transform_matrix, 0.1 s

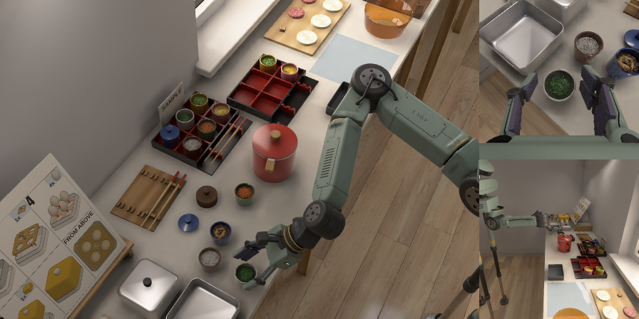R 631 376 60, 50 45 -74, 67 -74 0, 68. Base. Camera 335 884 1247, 32 -52 -79, -84 -54 1
matrix: 0.549 0.668 0.502 0.631 0.490 -0.744 0.455 0.376 0.677 -0.004 -0.736 0.060; gripper: 0.068
base: 0.000 0.000 0.000

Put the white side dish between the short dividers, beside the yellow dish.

matrix: 0.549 0.668 0.503 0.631 0.489 -0.744 0.455 0.376 0.678 -0.004 -0.735 0.053
